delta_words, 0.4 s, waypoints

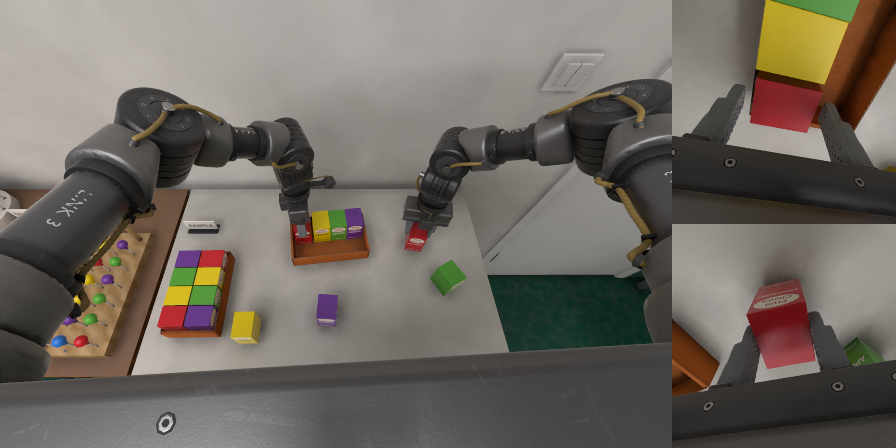R 226 703 415, 0 100 0, 98 0 -20, 46. L -95 694 441, 0 100 -1, 12 -1 -99, 73. Base. Head -3 58. Camera 775, 0 85 53, 100 0 0

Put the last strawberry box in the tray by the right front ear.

R left 55 up 78 near 7 ccw 4 close 2 L left 15 up 39 near 34 ccw 7 B500500500 E500499
